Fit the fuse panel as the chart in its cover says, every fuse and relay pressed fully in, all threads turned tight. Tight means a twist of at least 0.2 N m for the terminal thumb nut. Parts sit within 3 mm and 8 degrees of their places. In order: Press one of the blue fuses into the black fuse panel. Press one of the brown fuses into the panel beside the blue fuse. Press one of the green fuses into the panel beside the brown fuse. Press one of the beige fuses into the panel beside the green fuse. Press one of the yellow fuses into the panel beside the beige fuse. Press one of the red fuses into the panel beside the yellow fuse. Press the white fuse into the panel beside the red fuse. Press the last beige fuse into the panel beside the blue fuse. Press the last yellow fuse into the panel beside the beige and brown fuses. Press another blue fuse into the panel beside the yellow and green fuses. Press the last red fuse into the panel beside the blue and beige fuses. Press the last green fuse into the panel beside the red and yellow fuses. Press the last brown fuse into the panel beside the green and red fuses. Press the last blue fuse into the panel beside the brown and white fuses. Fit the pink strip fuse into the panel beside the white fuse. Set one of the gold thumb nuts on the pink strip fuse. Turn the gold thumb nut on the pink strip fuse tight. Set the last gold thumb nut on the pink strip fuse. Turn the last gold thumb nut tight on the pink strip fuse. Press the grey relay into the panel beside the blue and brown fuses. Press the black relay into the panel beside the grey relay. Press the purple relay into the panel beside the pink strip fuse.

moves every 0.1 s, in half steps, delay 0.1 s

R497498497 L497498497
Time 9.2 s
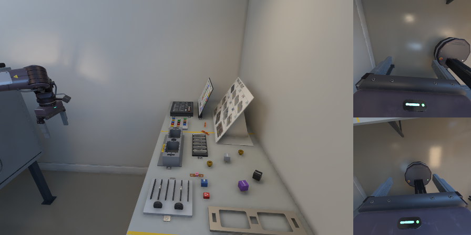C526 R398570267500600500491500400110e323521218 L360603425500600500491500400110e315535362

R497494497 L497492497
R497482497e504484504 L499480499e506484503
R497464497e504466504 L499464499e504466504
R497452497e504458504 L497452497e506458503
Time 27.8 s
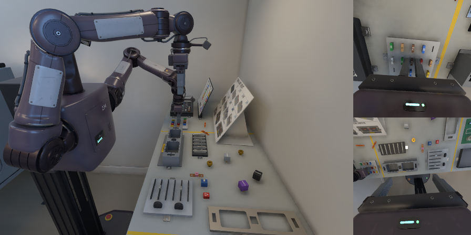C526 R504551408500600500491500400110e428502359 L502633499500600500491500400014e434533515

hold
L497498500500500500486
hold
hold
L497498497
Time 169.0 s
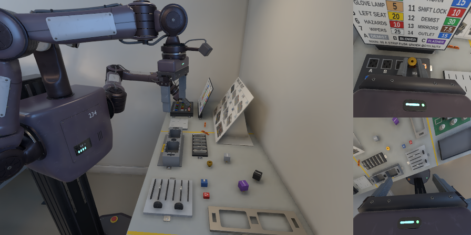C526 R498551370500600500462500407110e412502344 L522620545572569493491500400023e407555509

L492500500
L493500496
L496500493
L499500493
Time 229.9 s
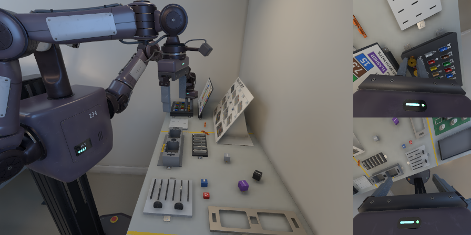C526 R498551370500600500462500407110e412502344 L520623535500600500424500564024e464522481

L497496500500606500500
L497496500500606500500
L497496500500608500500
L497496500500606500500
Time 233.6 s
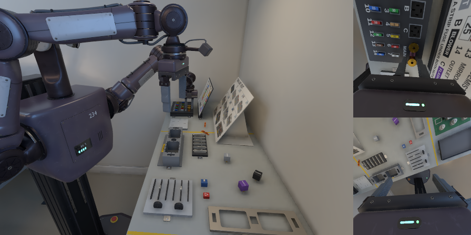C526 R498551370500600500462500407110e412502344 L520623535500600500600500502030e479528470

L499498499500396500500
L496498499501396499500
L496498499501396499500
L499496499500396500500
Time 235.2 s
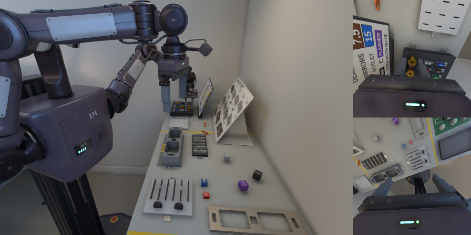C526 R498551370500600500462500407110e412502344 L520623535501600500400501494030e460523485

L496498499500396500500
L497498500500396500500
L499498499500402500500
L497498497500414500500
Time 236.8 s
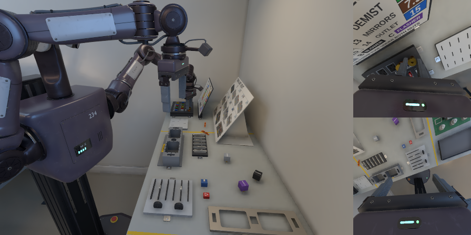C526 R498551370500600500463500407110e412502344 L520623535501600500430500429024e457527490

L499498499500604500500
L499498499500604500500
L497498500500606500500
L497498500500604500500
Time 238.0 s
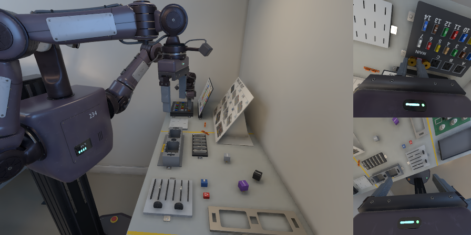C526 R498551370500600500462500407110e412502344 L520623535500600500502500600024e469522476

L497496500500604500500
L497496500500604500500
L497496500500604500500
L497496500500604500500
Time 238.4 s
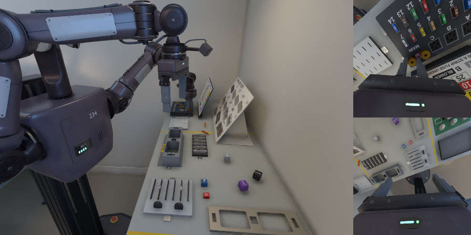C526 R498551370500600500462500407110e412502344 L520623535500600500573500569024e474524473

L497496500500604500500
L497496500501604499500
L497496500501604499500
L497496500500604500500
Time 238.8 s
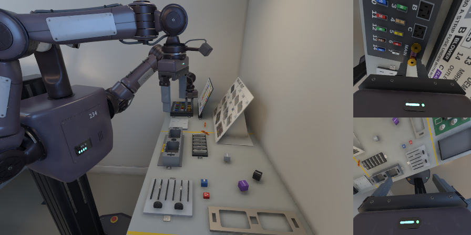C526 R498551370500600500462500407110e412502344 L520623535500600500600500497024e479528470

L497496500500606500500
L497496500501604499500
L497496500501598499500
L497496500500588500500
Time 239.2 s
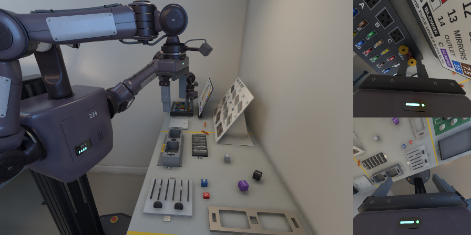C526 R498551370500600500462500407110e411502344 L520623535500600500567500426024e484534468

L497496500500562500500
L497496500501528499500
hold
hold
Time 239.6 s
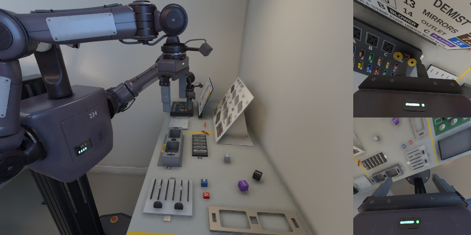C526 R498551370500600500462500407110e411502344 L520623535500600500527500404024e487537468

L497498500
L497500500500500500510
L497500500500500500506
hold
hold
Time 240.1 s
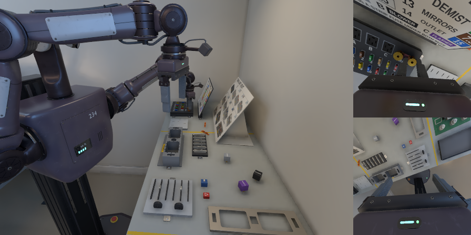C526 R498551369500600500462500407110e412502344 L520623535500600500526500404024e486537468

L497500500501494499500
L497500500500466500500
L497498497500436500500
L497496497501414499500
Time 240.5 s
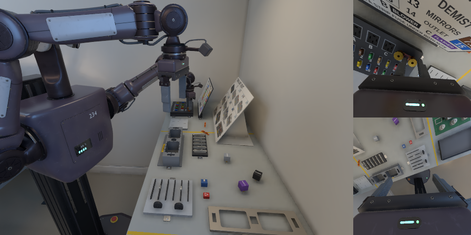C526 R498551370500600500463500407110e412502344 L520624535500600500537500407030e486536468

L497496497500400500500e486484508
L496496499500396500500
L497498500500396500500
L499498499500396500500
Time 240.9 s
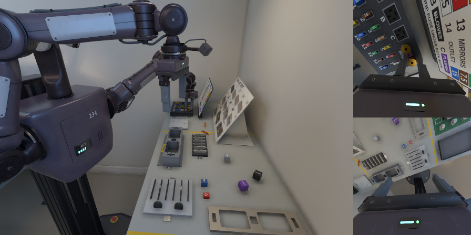C526 R498551370500600500462500407110e412502344 L520624535500600500589500454030e483532469

L496498499500396500500
L496498499501396499500
L497498497501396499500
L499496499500396500500
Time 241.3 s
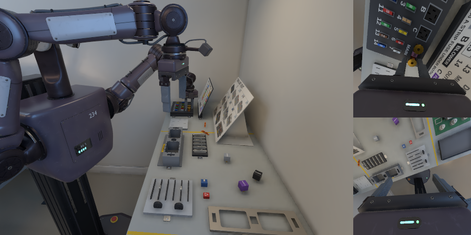C526 R498551370500600500462500407110e412502344 L520624535500600500595500531030e477527471

L499498499500396500500
L497498500501396499500
L496496499501396499500
L497496497500396500500
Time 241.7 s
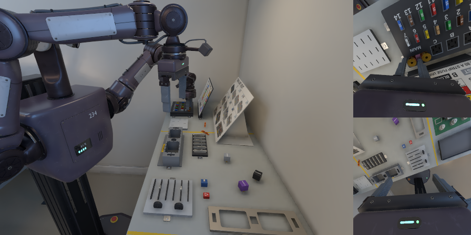C526 R498551370500600500462500407110e412502344 L520624535500600500535500594030e470522475

L499498499500396500500
L497498500500396500500
L497498500500396500500
L499498499500396500500
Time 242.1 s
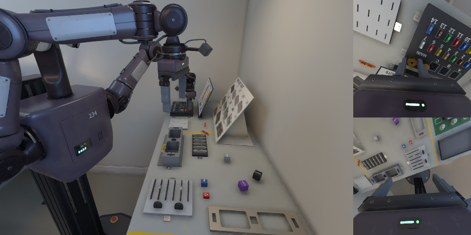C526 R498551370500600500462500407110e412502344 L520624535500600499467501594030e466522478

L499498499501396501500
L497496500501396501500
L496498499501396499500e490510518
L496498499501396499500
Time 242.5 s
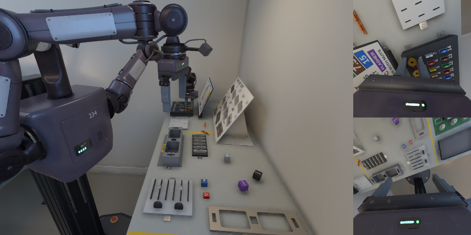C526 R498551370500600500462500407110e412502344 L520624535500600500409500542030e462522483

L497498500500396500500
L499498499500396500500
L499498499500396500500
L497496500500396500500
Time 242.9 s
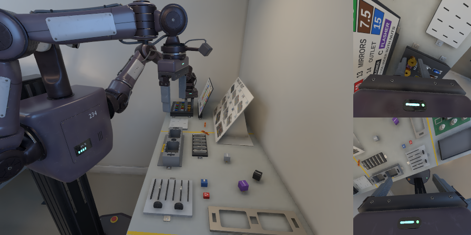C526 R498551370500600500462500407110e412502344 L520624535500600500406500465030e459525487

L496498499500398500500
L496498499500408500500
L496498499500424500470e503516511
L497498497500454500500
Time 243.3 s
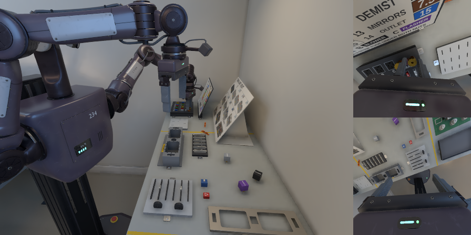C526 R498551370500600500463500407110e412502344 L520624535501600500456501410030e456529493

hold
hold
hold
hold
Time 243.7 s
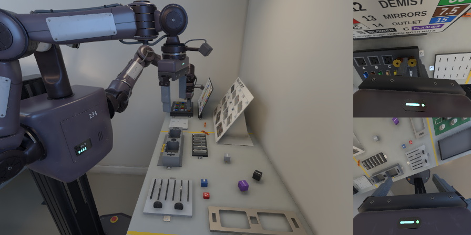C526 R498551370500600500462500407110e412502344 L520624535500600500475500403024e456530493

L497498500500506500500
L497498500500532500500
L497498500500564500500
L497498500500588500500
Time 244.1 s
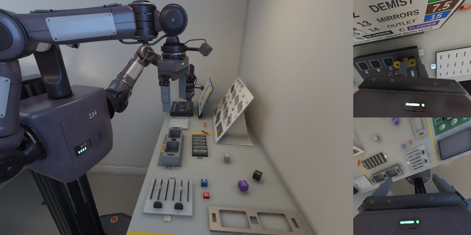C526 R498551370500600500462500407110e412502344 L520624535500600500459500409024e456529493

L497498500500600500500
L497498500500604500500
L497498500500604500500
L497498500500604500500
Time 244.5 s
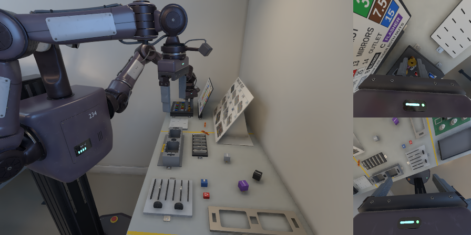C526 R498551370500600500462500407110e412502344 L520624535500600500405500470024e459525487

L497498500501604501500
L497498500501604501500
L497498500500604500500e526492472
L497498500500604500500
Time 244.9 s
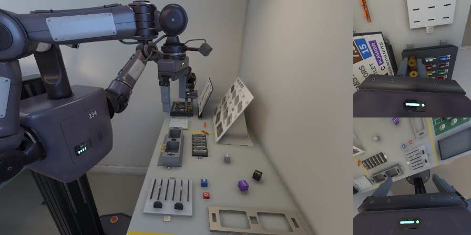C526 R498551370500600500463500407110e412502344 L520624535500600499412500547024e463522482

L497498500501606499500
L497498500501606499500
L497498500500604500500
L497496500500604500500
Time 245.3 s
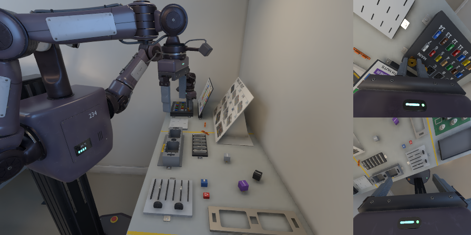C526 R498551370500600500462500407110e412502344 L520624535500600500463500593024e466522478

L497496500500604500500
L499496499500604500500
L499496499500602500500
L499496499500604500500
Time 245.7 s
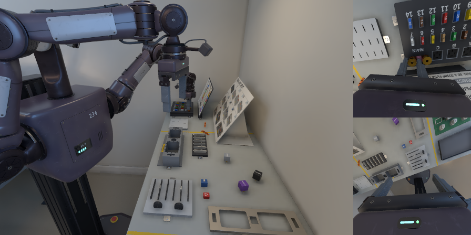C526 R498551370500600500463500407110e412502344 L520624535500600500540500592024e471523475

L497496500500604500500
L497496500500604500500
L497496500500604500500
L497496500500604500500
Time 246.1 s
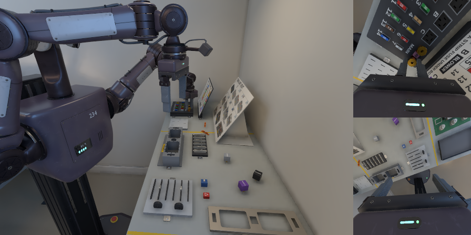C526 R498551370500600500462500407110e412502344 L520624535500600500596500527024e477527471

L499496499500604500500
L499496499500604500500
L497496500500604500500
L496496499500604500500
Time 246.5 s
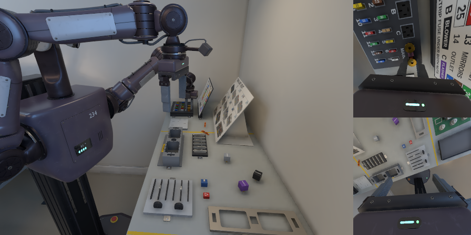C526 R498551370500600500463500407110e412502344 L520624535500600500591500459024e481530469

L496496499500602500500
L496496499500592500500
L496496499500578500500e516530501
L496496499500546500500
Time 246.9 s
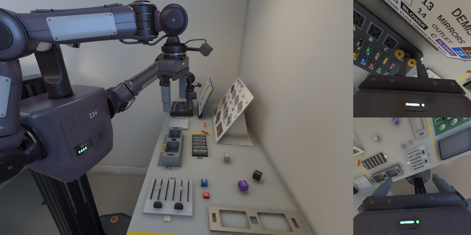C526 R498551370500600500462500407110e411502344 L520624535500600500541500409024e486535468

hold
hold
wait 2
L496496499500500500500
L496494499
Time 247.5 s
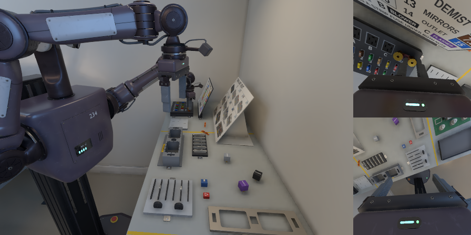C526 R498551370500600500462500407110e411502344 L520624535500600500528500404024e487538468

hold
hold
L496494499500500500510
L496494499500500500506
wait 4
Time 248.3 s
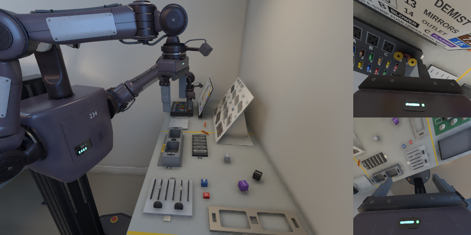C526 R498551370500600500463500407110e411502344 L520623535500600500528500404030e487537468

L497500497500482500500
L497500497500450500500
L497498497500422500500
L496496499501404499500
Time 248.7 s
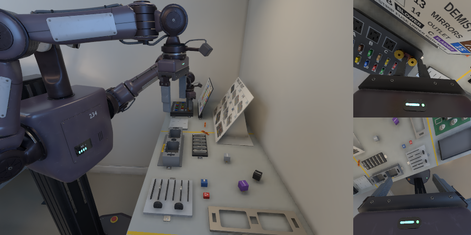C526 R498551370500600500463500407110e412502344 L520624535500600500545500410030e486536468

L496496499501396499500
L496498499500394500500
L499498499500394500500
L499498499500394500500
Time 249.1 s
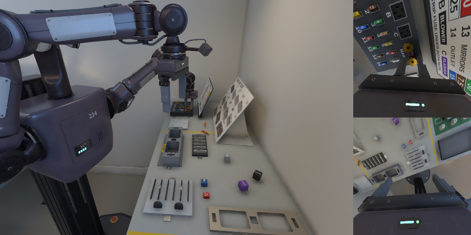C526 R498551370500600500462500407110e412502344 L520623535500600501594500466030e481530469

L496498499500394500500
L496498499500396500500
L499496499501396499500
L499498499501394499500
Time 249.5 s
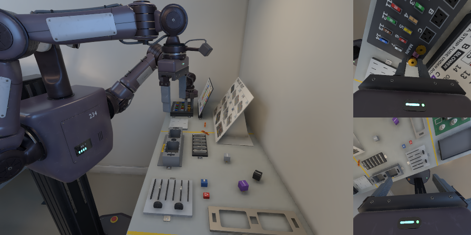C526 R498551370500600500462500407110e412502344 L520624535499600500590501544030e476526472

L497498500501400499500
L496498499500412500500
L497496497500438500470
L499496499500470500500
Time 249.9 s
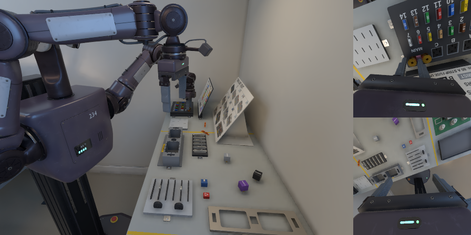C526 R498551370500600500462500407110e412502344 L520624535500600500536500593030e471523474

hold
hold
hold
hold
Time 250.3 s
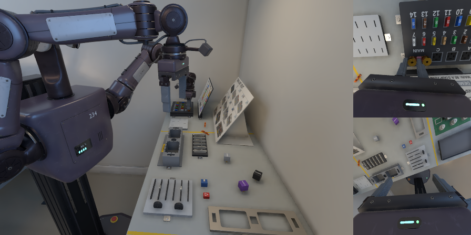C526 R498551370500600500462500407110e412502344 L520623535500600500523500597024e470522475

L496498499500516500500
L496498499500544500500
L496498499500566500500
L497498497500580500500e527516487
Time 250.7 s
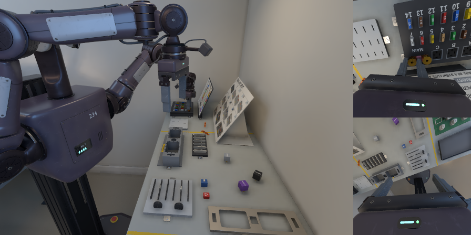C526 R498551370500600500462500407110e412502344 L520623535500600500537500593024e471523474

L497498497500588500500
L497498497500590500500
L496498499500590500500
L496498499500588500500
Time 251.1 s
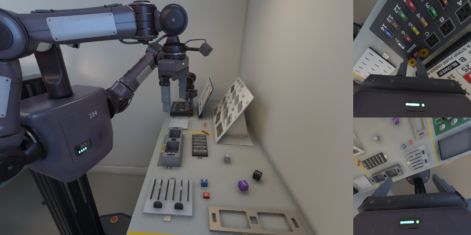C526 R498551370500600500463500407110e412502344 L520623535500600500586500552024e476525472

L496498499500588500500
L496498499500590500500
L494498497500586500500
L494498497500576500500
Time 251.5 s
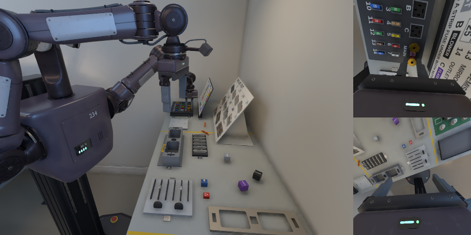C526 R498551370500600500462500407110e411502344 L520623535500600500599500487024e480529470

L496498499500554500500
L497498500500528500500
hold
hold
